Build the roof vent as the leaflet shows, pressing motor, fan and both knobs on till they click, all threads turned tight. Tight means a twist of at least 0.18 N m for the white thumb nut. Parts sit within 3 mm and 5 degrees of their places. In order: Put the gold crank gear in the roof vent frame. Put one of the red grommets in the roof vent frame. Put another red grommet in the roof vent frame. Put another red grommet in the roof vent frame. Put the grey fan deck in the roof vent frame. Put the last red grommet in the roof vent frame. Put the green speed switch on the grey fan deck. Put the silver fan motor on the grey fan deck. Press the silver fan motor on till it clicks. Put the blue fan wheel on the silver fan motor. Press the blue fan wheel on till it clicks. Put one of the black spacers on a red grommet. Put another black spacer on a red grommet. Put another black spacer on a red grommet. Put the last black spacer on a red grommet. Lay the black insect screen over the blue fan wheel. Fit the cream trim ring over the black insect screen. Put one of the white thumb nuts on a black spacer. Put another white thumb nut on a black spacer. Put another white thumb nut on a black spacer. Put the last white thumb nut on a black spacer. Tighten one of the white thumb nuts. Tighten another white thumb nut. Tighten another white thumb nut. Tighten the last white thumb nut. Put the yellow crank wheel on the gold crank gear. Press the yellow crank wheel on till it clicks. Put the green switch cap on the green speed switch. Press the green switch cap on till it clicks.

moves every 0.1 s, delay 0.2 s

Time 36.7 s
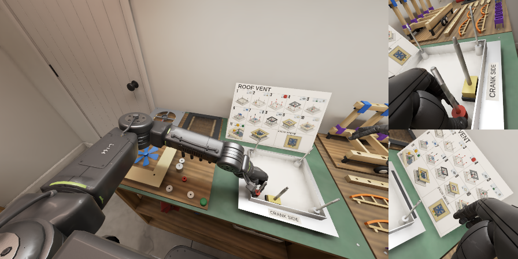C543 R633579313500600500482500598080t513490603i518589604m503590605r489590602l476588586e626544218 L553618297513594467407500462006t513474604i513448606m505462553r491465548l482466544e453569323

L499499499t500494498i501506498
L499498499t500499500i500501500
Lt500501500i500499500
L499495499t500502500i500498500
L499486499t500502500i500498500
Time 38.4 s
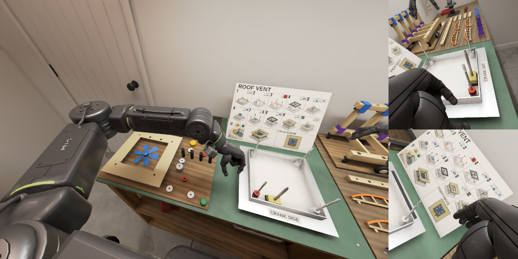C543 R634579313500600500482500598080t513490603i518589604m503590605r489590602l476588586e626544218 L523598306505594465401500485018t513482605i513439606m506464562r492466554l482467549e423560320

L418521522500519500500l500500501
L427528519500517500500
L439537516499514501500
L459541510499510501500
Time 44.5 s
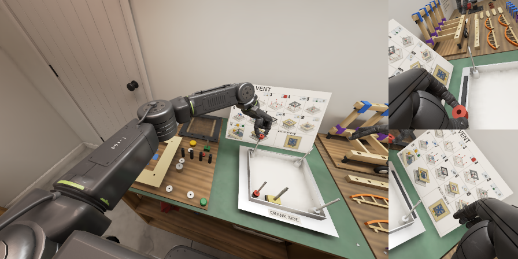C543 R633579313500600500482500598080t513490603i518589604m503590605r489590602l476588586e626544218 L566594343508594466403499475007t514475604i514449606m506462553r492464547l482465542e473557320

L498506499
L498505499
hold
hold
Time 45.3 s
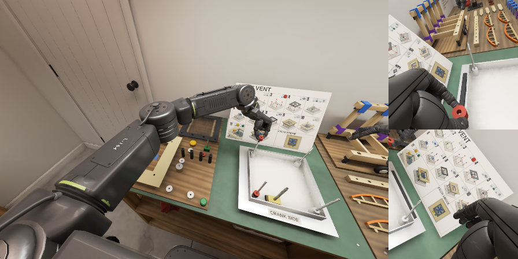C543 R633579313500600500482500598080t513490603i518589604m503590605r489590602l476588586e626544218 L566596343506594466403497475007t514475604i514449606m506462553r492464547l482465542e474558320

L498529499
L499536499e505518497
L499541499e506519496
L499541499
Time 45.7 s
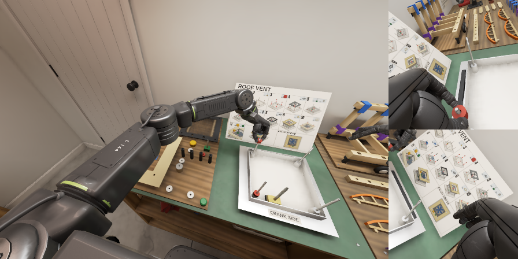C543 R633579313500600500482500598080t513490603i518589604m503590605r489590602l476588586e626544218 L566603343507594466403497475007t514475604i514449606m506462553r492464547l482465542e474562319

L499537498
L498531498
L498520498
hold
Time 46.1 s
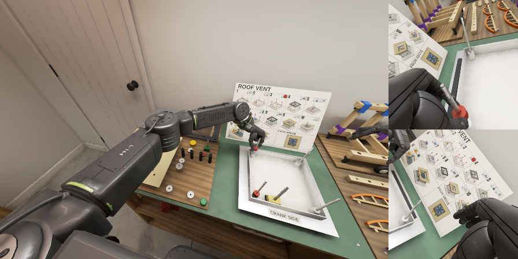C543 R633579313500600500482500598080t513490603i518589604m503590605r489590602l476588586e626544218 L566614343506594466403497475007t514475604i514449606m506462553r492464547l482465542e475566318

hold
hold
hold
hold
Ri499500500m500494500r500499500
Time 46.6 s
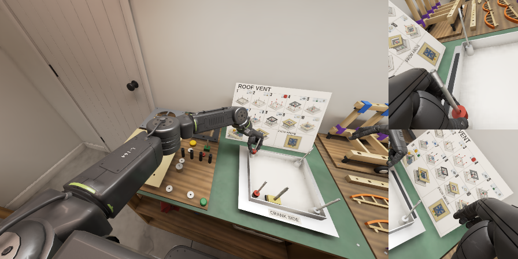C543 R633579313500600500482500598080t513490603i518589604m503590605r489590602l476588586e626544218 L566618343507594466403498475007t514475604i514449606m506462553r492464547l482465542e475569318

Ri498500500m500472495r500483501l501493503
Ri496500500m501453477r501456489l503469505
Ri496500500m502456463r502447464l506449489
Rm502475466r502463455l505454465
Rr501486465l504476460
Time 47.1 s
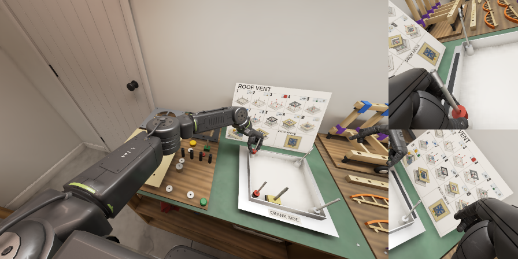C543 R633579313500600500482500598073t513490603i516589604m503562600r490571602l477578590e626544218 L566618343507594466403498475007t514475604i514449606m506462553r492464547l482465542e475569318

Rm500498493l501496474
Rm500499495r500500496
Rt500502501i500497501r500500498l500500498 Lt500491498i501510497
Rt500508501i500492501l500500499 Lt500497499i500503499
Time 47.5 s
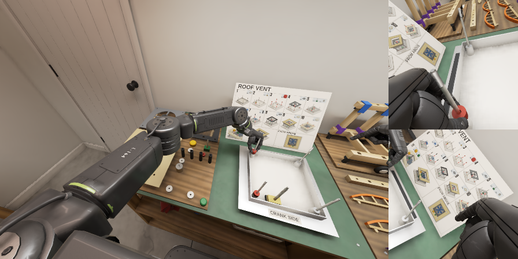C543 R633579313500600500482500598060t513489603i513588604m505537566r491533557l482533552e626544218 L566618343507594466403498475007t514475604i514449606m506462553r492464547l482465542e475569318

Rt500511501i500488501 L499498499t500501500i500499500
Rt500512501i500489500 Li500499500
R496499500500499500500 L499496499t500502500i500498500
R486502502500496500500i500494499 L498487499t501502500i500498500
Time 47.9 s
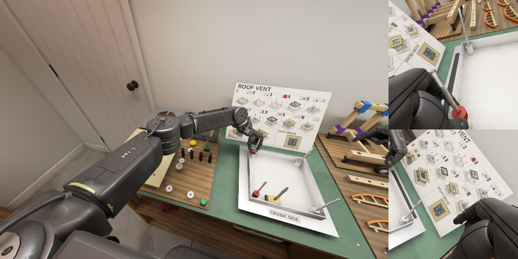C543 R633579313500600500482500598050t513495604i513580607m505536562r491533556l482533550e626544218 L566618343507594466403497475008t513476604i513448606m506462553r492464547l482465542e475569318

R473506506500491500500t500503498i500490499 L498474499t500506500i500493500m500500501r500500501l500501501
R453511511500484500500t500507499i500489500 L498456499t500505500m500501504r500502503l501502502
R437516515500479500500t500510500i500495500 L497442499t499502500m500500505r500501505l500501503
R425519519500474500500t500511500i500496500e497490528 L487436501500499500500m500500505r500501503l501501505e487465507
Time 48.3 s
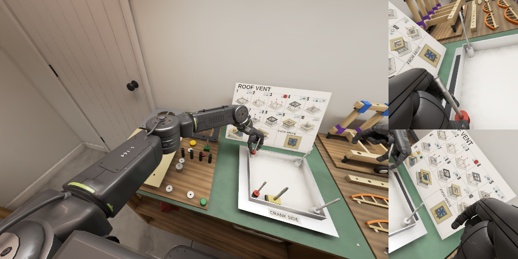C543 R629580314500600500477500597034t513505605i513567605m505536562r491533555l482533550e625544219 L566613343507594466403497475015t513480604i513443606m506462553r492465547l481465543e474566319

R418521520500472500500t500505500i500493499e495487536 L474439504501498500500m500500505r500500502e474465510
R414521521500470500500t501523495i503474492m500500498r500501498l501500498e493487543 L453454509503496501500i500501499m500501504r500500502l500500503
R412522522500470500500t500502500i499500500m500501500r500501500l501500500e490489549 L436470513504494502500
R412522522500470501500t500511498i500494499l500500499e487493554 L423482515505493503500r500500502l500500501
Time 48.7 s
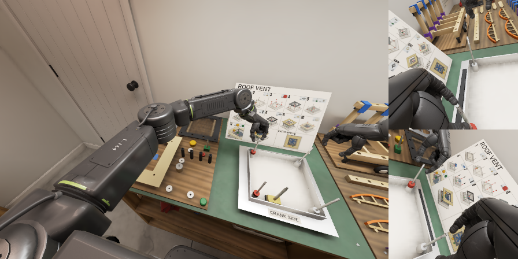C543 R610585320500600500455500589021t513515605i513561605m505536562r491533555l482533550e625542226 L564597344507594466404498474017t513481604i513440606m506463559r492466551l482467547e470558321

R412523522501470501500t499492502i498514504r500500501l500500501e482495560 L418489516506492503500i499500500m500500501r500500502l500500501
R412523521501470501500e477499564 L416491516506492503500
R412523521501470501500i499508501e472503566 L416491516506492503500r500500502
R412522521500470501500t500497500e466508568 L416491516506492503500l501501501
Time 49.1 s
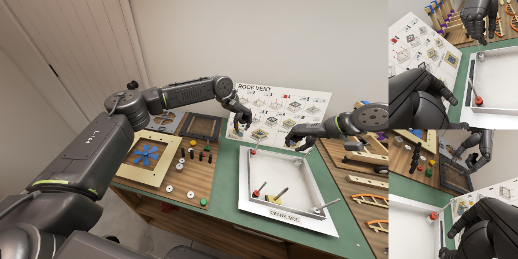C543 R581593327501600500426501568011t513523604i513555605m505537562r492534555l482533550e620538246 L540589349507596473406497466016t513481604i513441605m506464562r492466554l482467549e443550324

R412522522500470501500e460512568 L416491517506492503500
R412522522500470501500e453517568 L416492517506492503500
R412523522501470501500e446521566 L416492517506492503500
R412523521501470501500e439526563 L416492517506492503500
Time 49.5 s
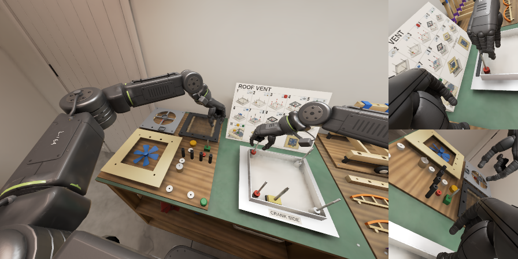C543 R554600334501600499409501541018t512518604i513561605m505537562r492534555l482533550e609540266 L515586354507598480410498457016t513481604i512441605m506464562r492466556l482467550e422548319

R413523521501470501500e431529559 L416492517505492504500
R416522520501471501500e425531553 L417492517506492504500
R423522518501473501500e424530543 L417492516506492504500
R442524513501480501500 L417492516506492503500
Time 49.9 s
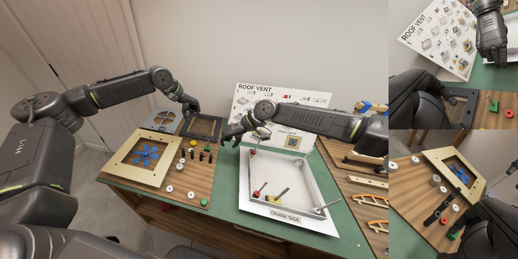C543 R531607341501600499401501514018t512518604i513561605m505537562r492534555l482533550e596546281 L492584360506599487413498450016t513481604i512441605m506464562r492466556l483467550e408548312

R463526508501488500500 L419491516506492503500
R482520503501494500500 L423491515506492503500
L430492514505493503500
L442494511504494503500
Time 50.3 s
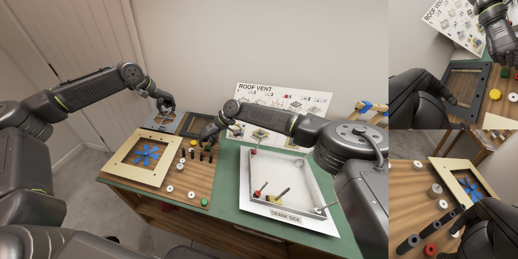C543 R511615346500600499401500489018t512518604i513561605m505537562r492534555l482533550e575555292 L464581366504600494419500442016t513481604i512441605m506464562r492466556l483467550e394549300

L455495508503495503500
L472496504502497502500
hold
L496498500
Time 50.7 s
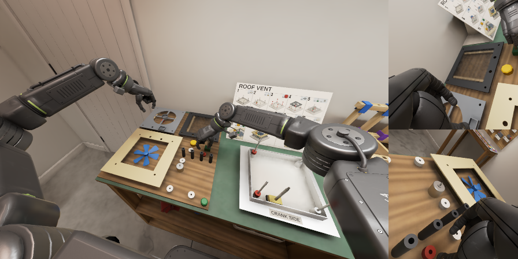C543 R510617346500600500401500487018t512518604i513561605m505537562r492534555l482533550e574556293 L445579370501600499423500437016t513481604i512441605m506464562r492466556l483467550e389550294

hold
hold
hold
hold
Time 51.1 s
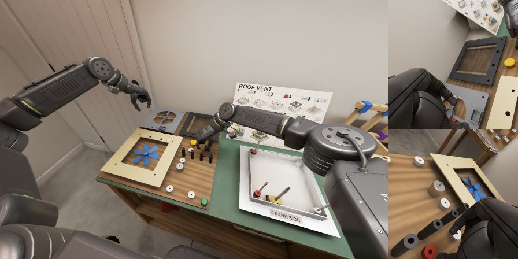C543 R510617346500600500401500487018t512518604i513561605m505537562r492534555l482533550e574556293 L443579371501600499423500436016t513481604i512441605m506464562r492466556l483467550e388550294

hold
R502499498 L502499498
R503500498 L503499498
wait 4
R501511499t500503500i500498500
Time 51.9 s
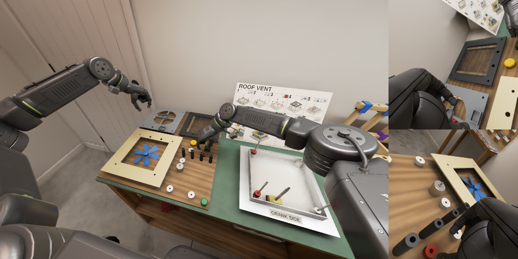C543 R510617346500600500401500487018t512518604i513561605m505537562r492534555l482533550e574556293 L444579370500600499423500436016t513481604i512441605m506464562r492466556l483467550e388550294

R501523499t501510498i501492498m500500499r500500499l500500499
R501532499t500501500i500499500m500499500r500500501l501500500
R501532499r500500501l501500500
R501523498m500500501
R501513498501500501500
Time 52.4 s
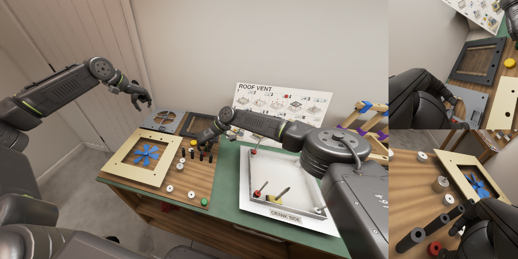C543 R510624346500600500401500487011t513523604i513557605m505537562r492534555l482533550e573562293 L444579371500600499423500436016t513481604i512441605m506464562r492466556l483467550e388550294

Rr500500499
hold
R501500498500500500500
hold
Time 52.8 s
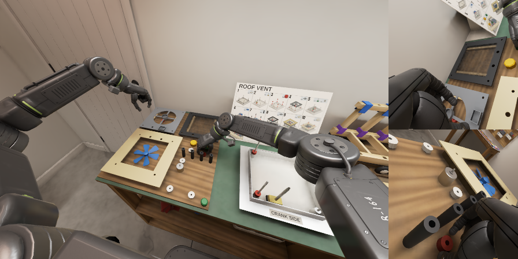C543 R510628346500600500401500487016t512520604i513559605m505537562r492534556l483533550e573564292 L444579370501600499423500436016t513481604i512441605m506464562r492466556l483467550e388550294

Rt500503500i500498500
R500500499t500505500i500496500
R499500499i500496500
R500501499t500504500i500496500
R500501498t500504500i500496500
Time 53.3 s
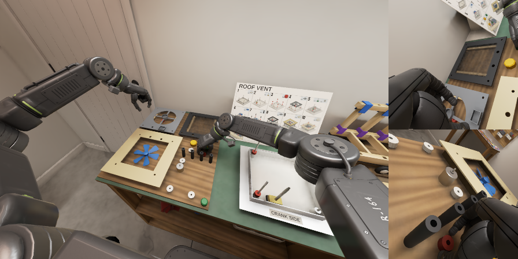C543 R510629346500600500401500487013t512522604i513558605m505537562r492534555l483533550e573564292 L444579370501600499423500436016t513481604i512441605m506464562r492466556l483467550e388550294

R501501498i500495500
R501501498t500501500i500499500
Rt501505498i501495498m500500499l500500499
R501501499500499500500t501510497i501491497m500500497r500500497l500500498
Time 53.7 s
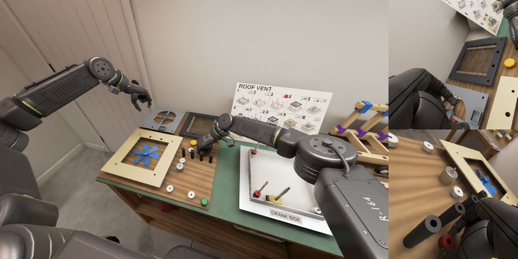C543 R510629346500600500401500487008t512525605i513555606m505537562r492534555l483533550e572564293 L444579370501600499423500436016t513481604i512441605m506464562r492466556l483467550e388550294

R500500499t501512496i501489496e494498502
R500499499500500500500t501511497m500500497l500500498
R500499499500501500500t501509498i501491498m500500497r500500498l500500498
R501498498500502500500t501505499i501495499r500500498
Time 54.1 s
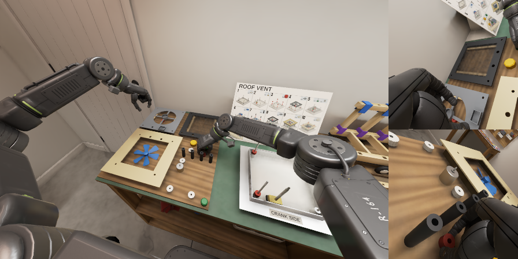C543 R510630346500600500401500487006t512526604i513553605m505537560r492534553l482533548e571564293 L444579371501600499423500436016t513481604i512441605m506464562r492466556l483467550e388550294

R501491498t501504499i501496499m500500497r500500498l500500498
R501481498r500501498l500501498
R501463499
R501447499i500496499
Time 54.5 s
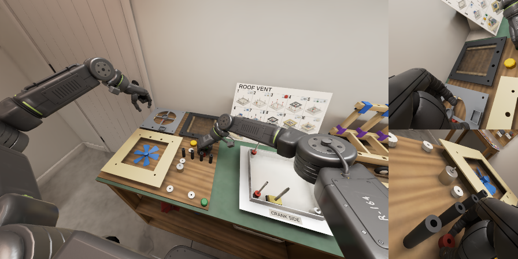C543 R510630346500600500401500488007t513526604i513553605m505537557r492534551l482533546e572564293 L444579370501600499423500436016t513481604i512441605m506464562r492466556l483467550e388550294

R501432498e507461498
R505423497500502500500e510455496
R521426495500508500500t501506499i501495499
R540436492500514500500t501507498i501493498r500501499
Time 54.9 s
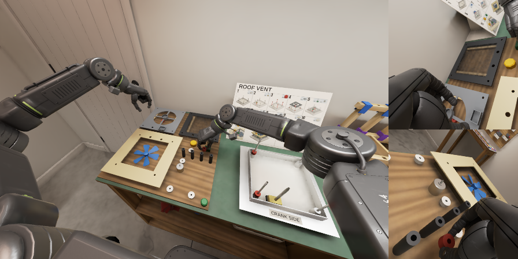C543 R510616346500600500401500488007t513526604i513554605m505537556r492535550l482534545e575556292 L444579370501600499423500436016t513481604i512441605m506464562r492466556l483467550e388550294

R561456489500522500500t501508498i501492498m500501498l500501499e555468468
R575473486500526500500t501509497i501491497r500501498e561475460
R583486484499529500500t501510497i502490497l500501499e562482453
R585492484499531500500t501511497i502489497m500500499l500500499e558488450
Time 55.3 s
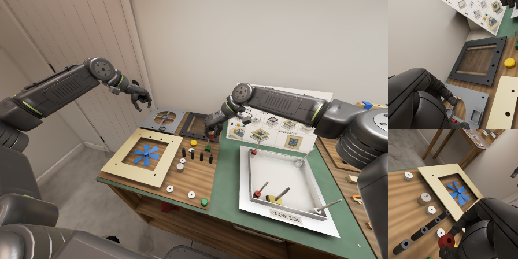C543 R522594344500600501400500504006t513526604i513553605m505537555r492535549l482535544e591540284 L444579370501600499423500436016t513481604i512441605m506464562r492466556l483467550e389550294

R585494484499531500500m500500499e552490447
R585495484500531500500r500501499e546492446 L500499499
R586495484500531500500
R586495484500531500500
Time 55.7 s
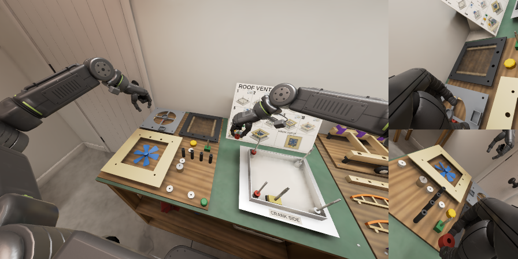C543 R548592340500600500407500536006t513527604i513553605m505538553r492536548l482535543e608537267 L443579371501600499423500436016t513481604i512441605m506464562r492466556l483467550e388550294

R586495484500531500500e529500450
R586495484500531500500
R586495485500531500500
R585495485499531499500
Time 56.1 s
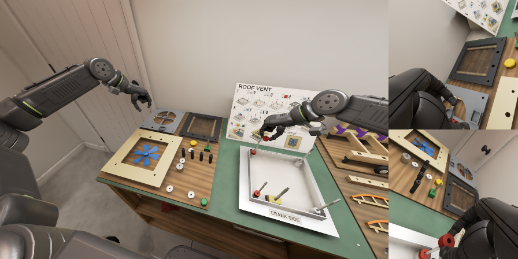C543 R571590336500600500421500562006t512527604i513553605m505538553r492537547l481535543e616537254 L443579371501600499423500436016t513481604i512441605m506464562r492466556l483467550e388550294

R581496485499530499500e512504465
R574498487499527499500
R555506490500520499500
R535514493500513499500e505513490
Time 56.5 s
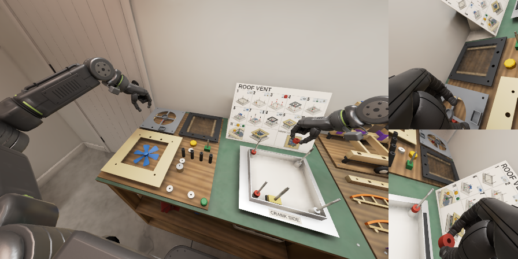C543 R598589332500600500446500584006t512527604i513553605m505538553r492537547l481535543e622538240 L443579371501600499423500436016t513481604i512441605m506464562r492466556l483467550e388550295

R517515496e503511497
Rt501507498i500493498
Rt502504499i500496499m500500501r500499501
Rl501500501
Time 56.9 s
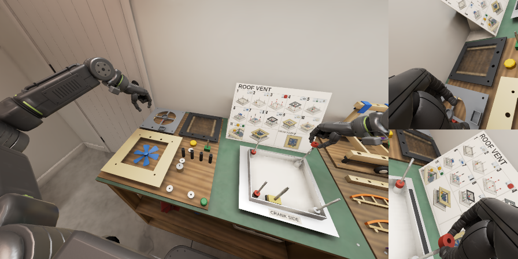C543 R612592329500600500462500593006t512527604i513553605m505538553r492537547l481535543e624542235 L443579371500600499423500436016t513481604i512441605m506464562r492466556l483467550e388550295

R500499499t501504499m500499502r500499502
Rl501499502
hold
R501501499501500500500
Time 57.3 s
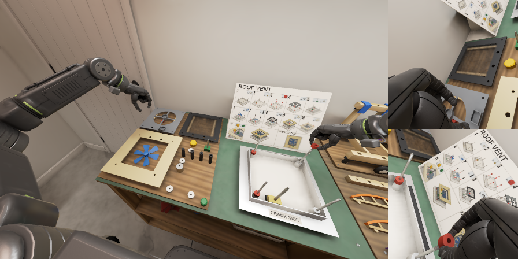C543 R613593329500600500463500593007t514526604i513554605m505538554r492536548l482535544e625542235 L443579371500600499423500436016t513481604i512441605m506464562r492466556l483467550e388550295

R502502499502500500500
R502504499
R501505499
R500506499501500500500
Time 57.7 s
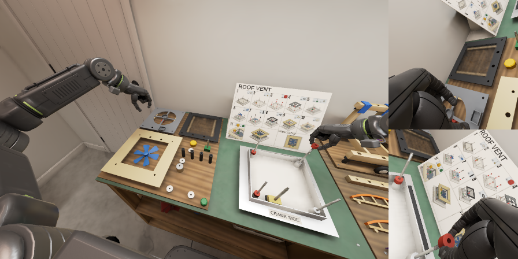C543 R613594330500600501463499593007t513526604i513554605m505537555r492535549l482534545e625542234 L443579371500600499423500436016t513481604i512441605m506464562r492466556l483467550e388550295

R500506499
R500505498
hold
hold
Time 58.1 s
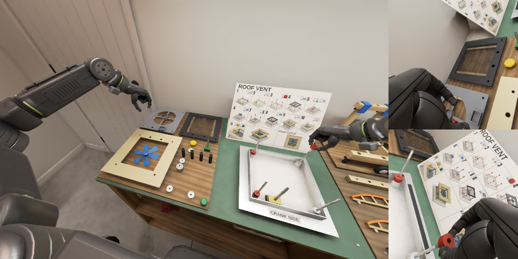C543 R613595330500600502463499593007t513526604i513554605m505537555r492535549l482534545e625543234 L443579371500600499423500436016t513481604i512441605m506464562r492466556l483467550e388550295

hold
hold
hold
R499499499
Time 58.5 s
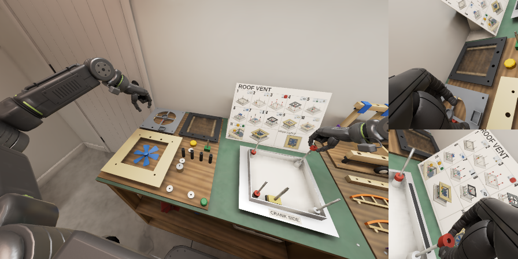C543 R613596329500600502463498593007t513526604i513554605m505537555r492535549l482534545e625543234 L443579371500600499423500436016t513481604i512441605m506464562r492466556l483467550e388550295

Rt499504499m500500501r500500501
hold
hold
R500503500497500506500
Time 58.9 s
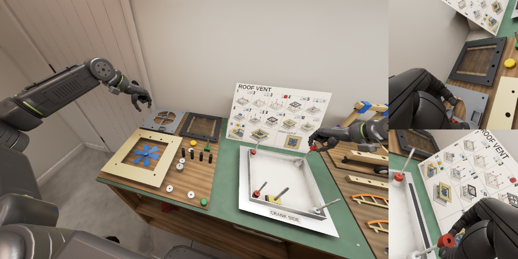C543 R613596329500600502463498593007t513526604i513554605m505537555r492535549l482534545e625543234 L443579371500600499423500436016t513481604i512441605m506464562r492466556l483467550e388550295

R501507500495500512500
R503510501493500518500
R503511501492500520500
R503511500492499521500
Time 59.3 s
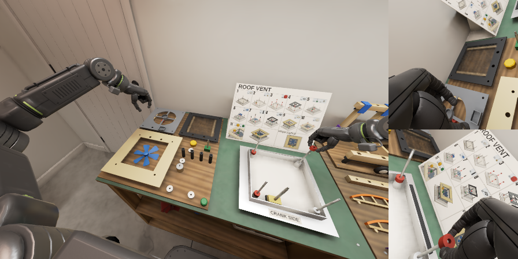C543 R613597330496600499463499593007t512526604i513554605m505537556r492535550l482534545e625544235 L443579371500600499423500436016t513481604i512441605m506464562r492466556l483467550e388550295

R503512500492499520500
R502517500495500515500
R501523500t501504499
R500532499
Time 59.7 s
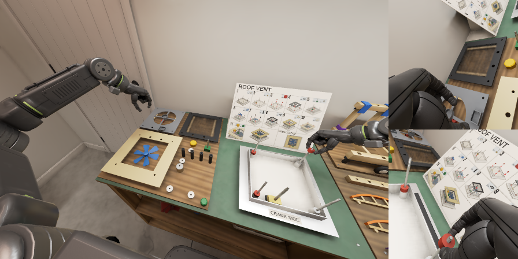C543 R613600330474596491462499593007t512526604i513554605m505537556r492535550l482534545e624548241 L443579371500600499423500436016t513481604i512441605m506464562r492466556l483467550e388550295

R500538499500500501500e497515509
R500539499e497514510
R500534499e496514508
R499523499 L500499499
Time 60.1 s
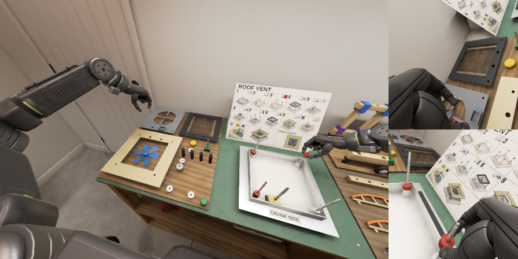C543 R613609330467594488463498593007t512526604i513554605m505537556r492535550l482534545e623552244 L443579371500600499423500436016t513481604i512441605m506464562r492466556l483467550e388550295

hold
hold
hold
hold
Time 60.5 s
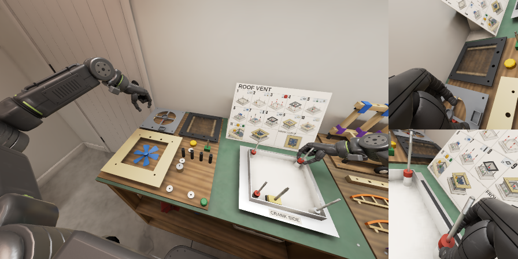C543 R613618330467594488462498593007t513526604i513553605m505537556r492535550l482534545e623556245 L443579371500600499423500436016t513481604i512441605m506464562r492466556l483467550e388550295

hold
R500498499t500503499i500497499
Rt500501500i500500501
R500497499t500499500i500501500
